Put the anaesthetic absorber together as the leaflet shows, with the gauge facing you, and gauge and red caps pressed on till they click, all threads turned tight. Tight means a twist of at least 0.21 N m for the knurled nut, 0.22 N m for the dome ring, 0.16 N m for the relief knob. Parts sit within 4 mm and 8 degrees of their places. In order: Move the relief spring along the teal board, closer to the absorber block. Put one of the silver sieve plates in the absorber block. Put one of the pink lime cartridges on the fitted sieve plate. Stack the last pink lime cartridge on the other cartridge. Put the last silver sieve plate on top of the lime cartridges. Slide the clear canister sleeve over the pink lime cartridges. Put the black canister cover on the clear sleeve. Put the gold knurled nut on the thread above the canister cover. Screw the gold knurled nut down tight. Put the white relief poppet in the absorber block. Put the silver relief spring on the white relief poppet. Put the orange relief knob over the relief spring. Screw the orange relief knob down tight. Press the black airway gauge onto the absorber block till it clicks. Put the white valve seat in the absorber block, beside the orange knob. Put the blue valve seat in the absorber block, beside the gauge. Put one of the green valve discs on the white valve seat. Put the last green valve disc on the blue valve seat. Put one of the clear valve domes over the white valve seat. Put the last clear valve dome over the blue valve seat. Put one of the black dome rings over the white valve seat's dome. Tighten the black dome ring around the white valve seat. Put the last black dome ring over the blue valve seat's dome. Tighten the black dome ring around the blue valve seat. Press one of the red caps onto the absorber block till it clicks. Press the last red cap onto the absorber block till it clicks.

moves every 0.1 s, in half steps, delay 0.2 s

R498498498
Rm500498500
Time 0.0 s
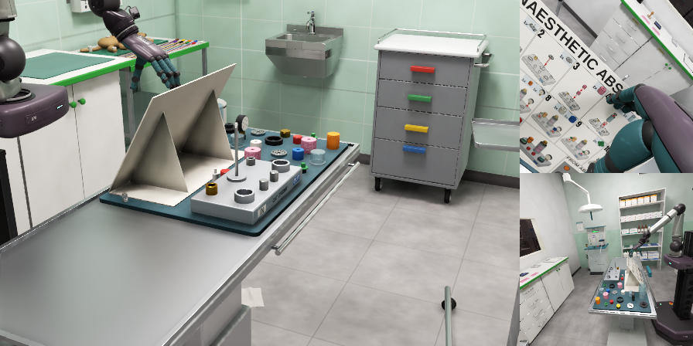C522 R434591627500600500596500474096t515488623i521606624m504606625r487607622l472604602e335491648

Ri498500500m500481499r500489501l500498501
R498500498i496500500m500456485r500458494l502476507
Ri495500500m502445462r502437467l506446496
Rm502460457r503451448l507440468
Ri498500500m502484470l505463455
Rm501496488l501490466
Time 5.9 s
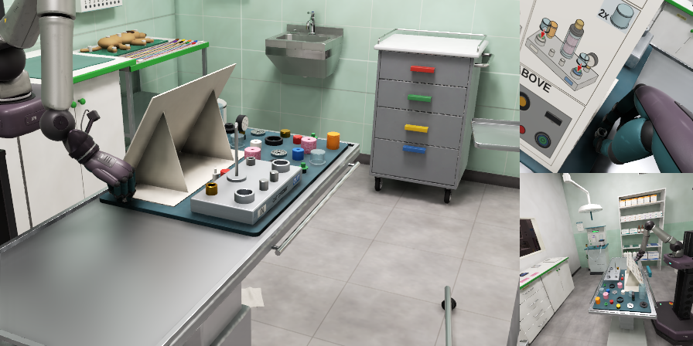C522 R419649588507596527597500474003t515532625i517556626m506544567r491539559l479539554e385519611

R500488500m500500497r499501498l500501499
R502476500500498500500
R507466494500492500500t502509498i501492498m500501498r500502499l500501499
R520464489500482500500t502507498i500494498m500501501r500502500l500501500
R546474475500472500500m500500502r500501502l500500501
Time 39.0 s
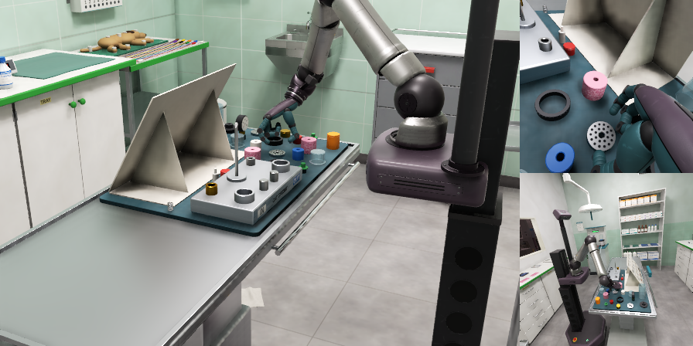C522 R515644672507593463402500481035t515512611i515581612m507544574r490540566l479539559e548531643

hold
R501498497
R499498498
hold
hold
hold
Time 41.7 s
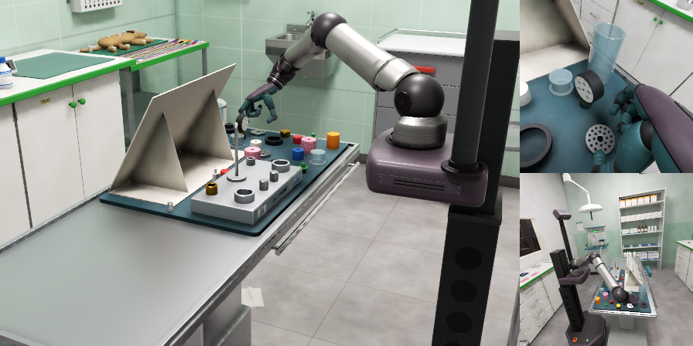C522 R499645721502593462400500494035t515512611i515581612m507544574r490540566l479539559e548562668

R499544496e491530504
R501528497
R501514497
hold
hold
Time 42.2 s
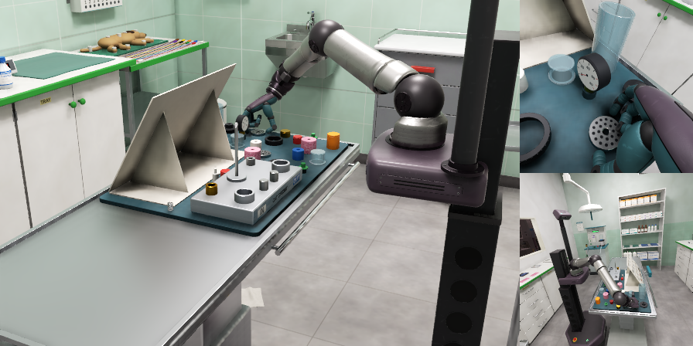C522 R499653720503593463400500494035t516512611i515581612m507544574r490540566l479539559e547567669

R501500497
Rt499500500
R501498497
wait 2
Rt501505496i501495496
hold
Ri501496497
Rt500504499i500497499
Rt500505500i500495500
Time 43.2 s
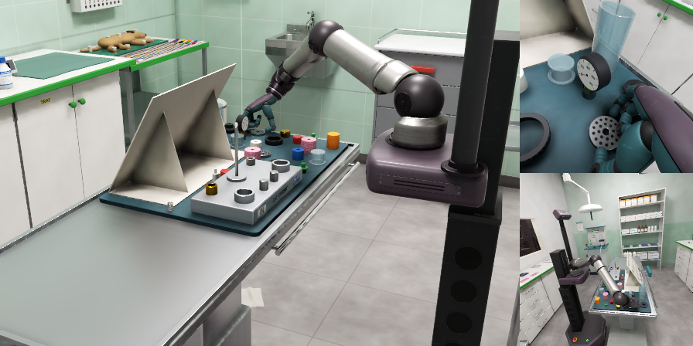C522 R499653720503593463400500494028t516517607i516576608m507544574r490540566l479539559e546567669

Rt500504500i500495500
Rt500501499i500499499
Rt500503498i500497498m500500499r500500498l500501499
Rt500504498m500500497r500500497l501501498
Rt500505499i500495499r500500497l501501497
Ri501495499m500500497r500500497
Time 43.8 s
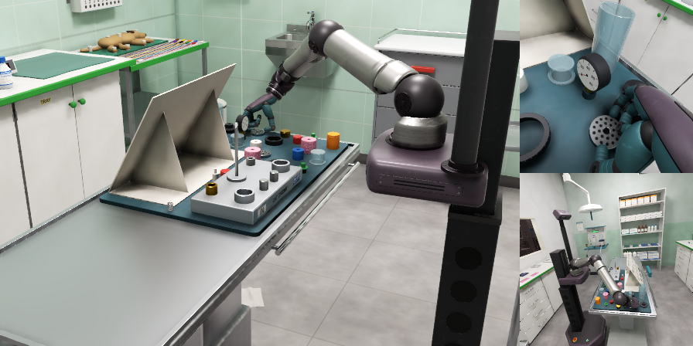C522 R499653720503593463400500494026t516519607i516575607m507544572r490540564l479539558e546567669

Rm500500497r500500497l500500498
Rm500500497r500500497l500500498
hold
Rm500500497r500501497l500501498
hold
Rm500500497r500501497l500501498
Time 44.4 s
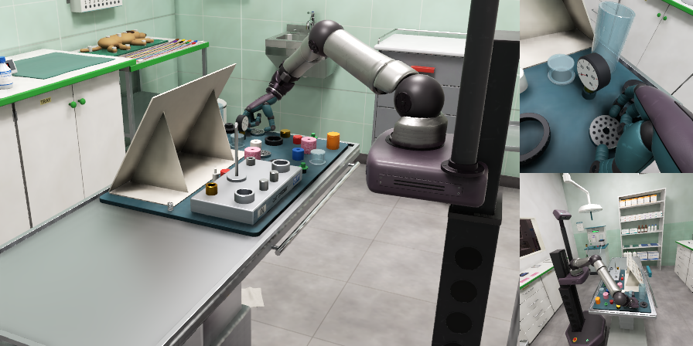C522 R499653720503593463400500494026t516519607i517575607m507544567r490540559l479540554e547567669

R502500496
Rm500501498r500501498l500501498
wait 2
R503486498
R506470498
R520448501501498502500
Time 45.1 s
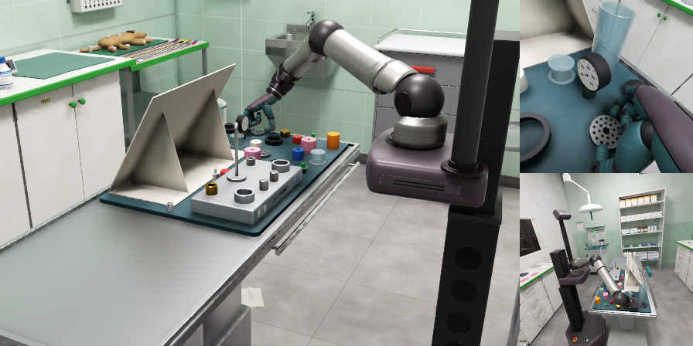C522 R499652720503593463400500494026t516519607i517575607m507545563r490542556l478542551e547567669

R538432499501496502500
R551422476500492500500
R553416446500488500500
R539420410500486500500e495396434
R523430386500486500500e489396418
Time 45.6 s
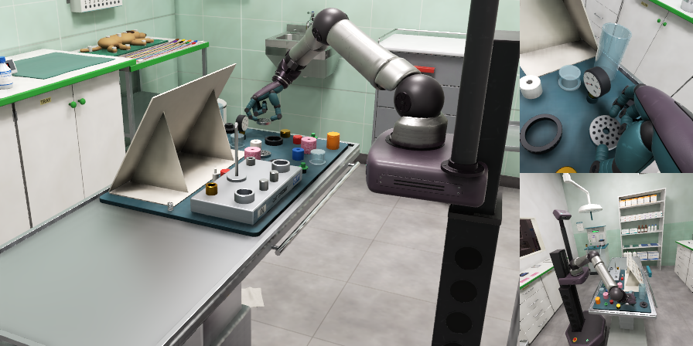C522 R506639718504593463400500490026t516519607i517575607m507545563r490542556l478542551e549555665

R506440371499486498500
R494448365499486498500
R486452363499486498500
R479456363500488500500
R474458363500488500500e506434407
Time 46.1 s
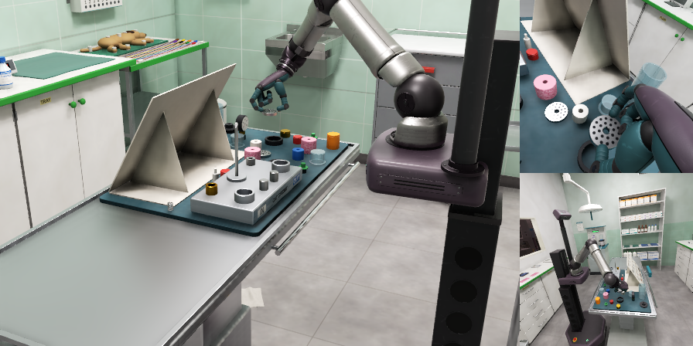C522 R508627692507593464402500480026t516519607i517575607m507545563r490542556l478542551e548534647

R473462365500488500500e509440408
R470462364499488498500
R468464365499488498500
R465464365500488500500
R465464365500488500500
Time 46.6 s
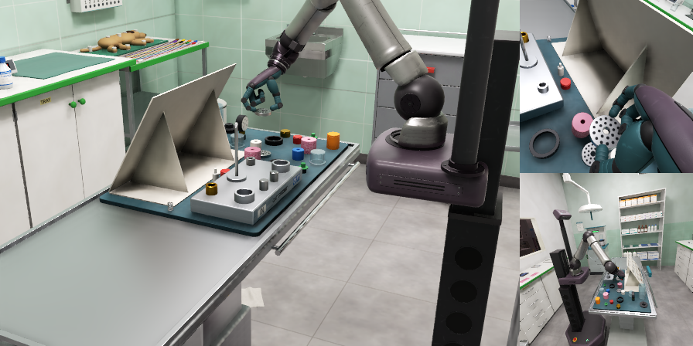C522 R501618661511593465404501471026t516519607i517575607m507545563r490542556l478542551e551520628

R464464366500488500500
R462466367498488501500e530470432
R463466368498490501500
R462466370498488501500t501505499i500495499m500500499r499501500
R462464370500488500500
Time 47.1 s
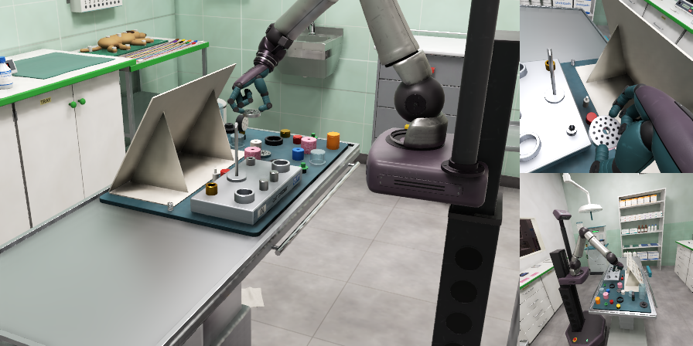C522 R493611633514593466407500463026t516519607i517575607m507545563r490542556l478542551e558513613

R462466374500488500500
R464468387500490500500
R470474407500492500500
R482482440
hold
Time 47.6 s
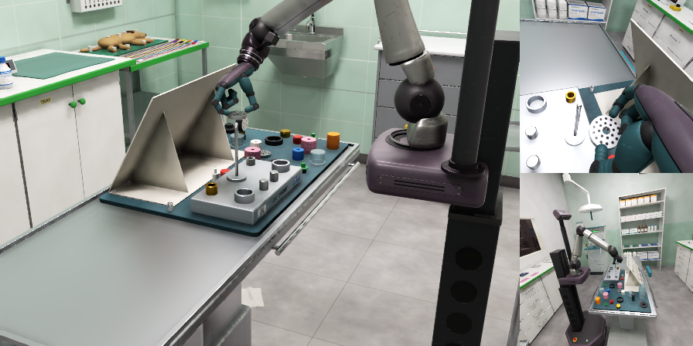C522 R485605609517593467410501456026t517519607i516574608m507545562r490543556l478542551e563509605

hold
hold
R503498501498500501500
hold
hold
R508498483
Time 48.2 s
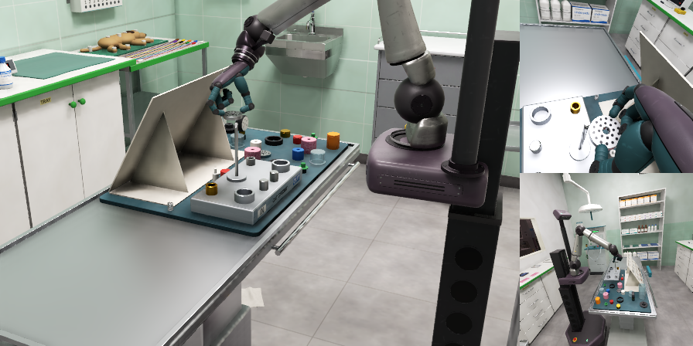C522 R485604607517593467410501456026t517519607i516574608m507545562r490543556l478542551e564509604

R514500467
R515498461
R512500468
R508502480
R507508488
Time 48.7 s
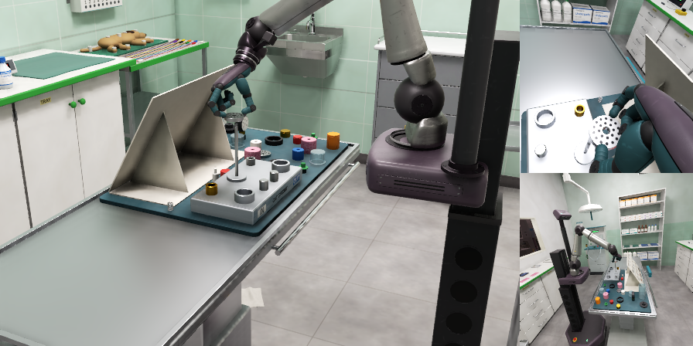C522 R486604601517593467410500456026t517519607i516574608m507545562r490543556l478542551e567508603

R506514494
R503516498
R503514501
hold
hold
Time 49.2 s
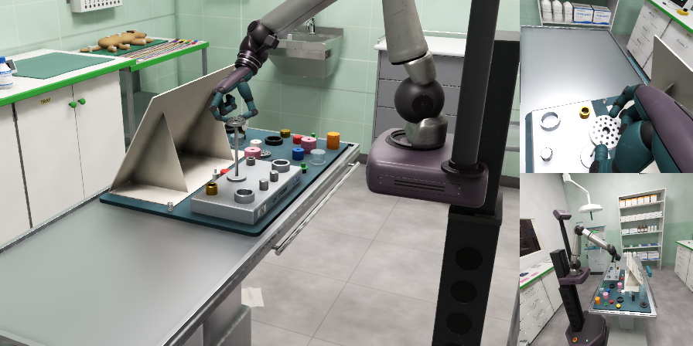C522 R487607600517593467410500456026t517519607i516574608m507545562r490543556l478542551e566508603

hold
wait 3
R505498504
hold
hold
hold
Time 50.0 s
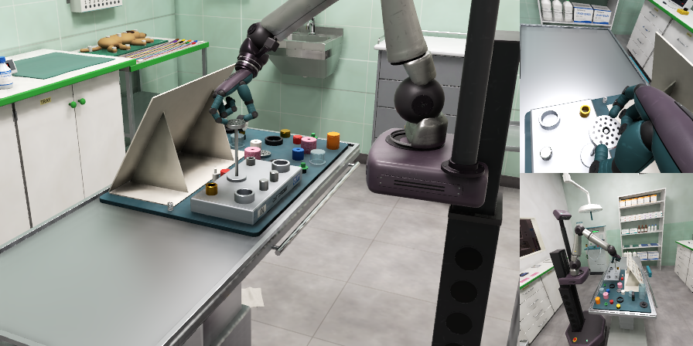C522 R487607600517593467410500456026t517519607i516574608m507545562r490543556l478542551e566508603

hold
R503526501
R503556501e458516502
R503580501
R503588501
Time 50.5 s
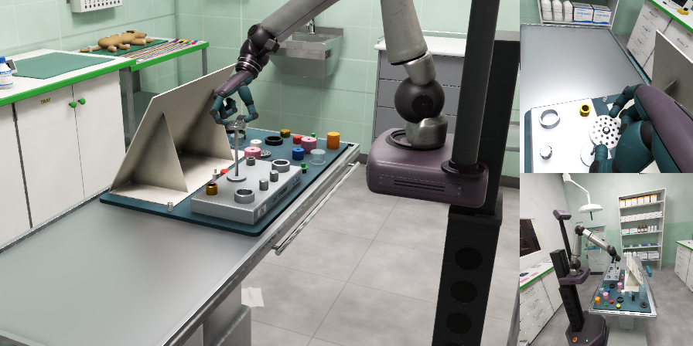C522 R487611600517593467410500456026t517519607i516574608m507545562r490543556l478542551e564509603

R503590501
R504590502
R504586502
R503580501
R503566501
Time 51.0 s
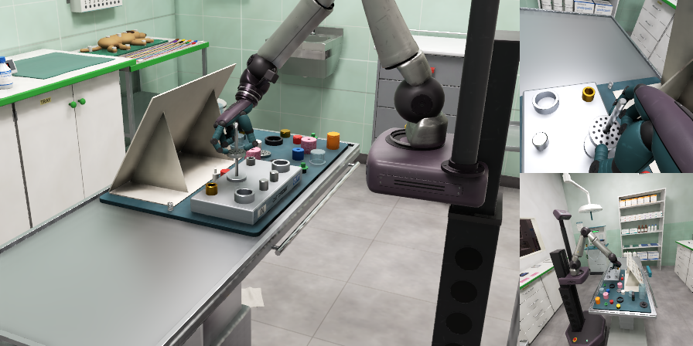C522 R487630600517593467410500456026t517519607i516574608m507545562r490543556l478542551e551515606

R503548501
R504528502
hold
hold
hold
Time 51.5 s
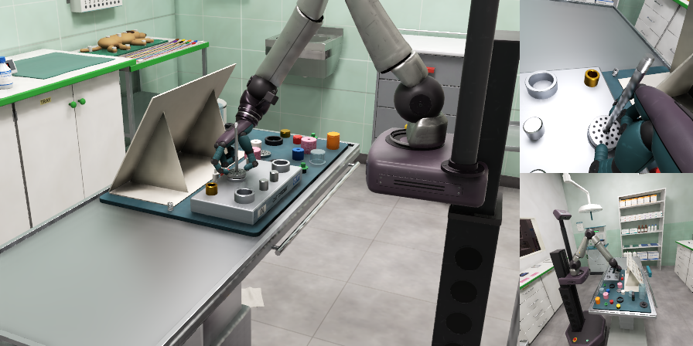C522 R487640600517593467410500456026t517519607i516575608m507545562r490543556l478542551e544520609

Rt500503499i501496499
R501500502500498500500t500501500i500499500
Rt500499500i500501500
Rt498497501i499503500
R503500501t499494504i499506503
Rt499495504i499507505m500499505r500500503l500498504
Ri499504504m500499506r500499504l500499503
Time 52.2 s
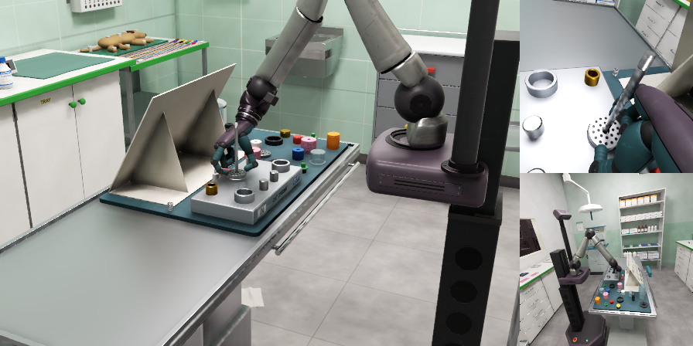C522 R487640600517593467411500455029t516517608i516577608m507545562r490543556l478542551e544520609

Rt499499501m500500507r500498507l501498505
R503494501i500499500m500500506r500499504l501500503
R503488501m500500505r500501503l500500503
R503478501r500500502l500500502
R503472501m500500502r500500502
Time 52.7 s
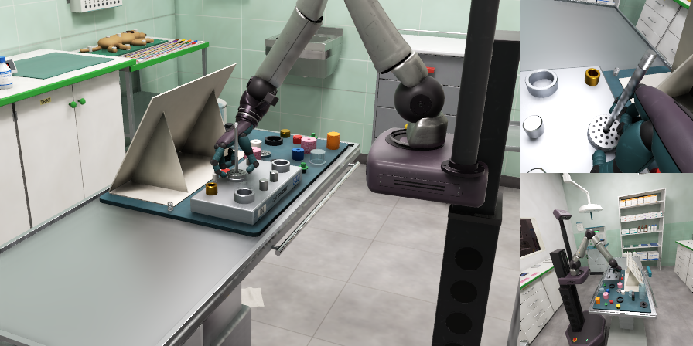C522 R487640600517593467411500455035t515513611i515582612m507544571r490541563l478540556e544520609

R503472501l501500501
Rr500499501l501500501e508494490
hold
Rr500499501
Rl500499501
